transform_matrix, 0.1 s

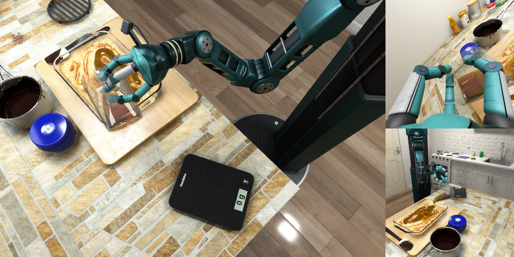R 605 191 260, 85 41 -32, -7 -52 -85, 28, tips 0 -4 146, 34 19 153, -20 12 154. Camera 380 499 751, 4 -41 -91, -100 -7 -1
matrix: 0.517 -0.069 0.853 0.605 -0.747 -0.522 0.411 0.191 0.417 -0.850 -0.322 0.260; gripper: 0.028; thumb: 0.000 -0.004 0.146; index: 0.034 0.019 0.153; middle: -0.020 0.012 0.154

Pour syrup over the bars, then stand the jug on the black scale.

matrix: 0.516 -0.066 0.854 0.591 -0.747 -0.523 0.411 0.187 0.419 -0.850 -0.319 0.261; gripper: 0.013; thumb: 0.000 0.013 0.134; index: 0.026 0.015 0.151; middle: -0.006 0.003 0.147
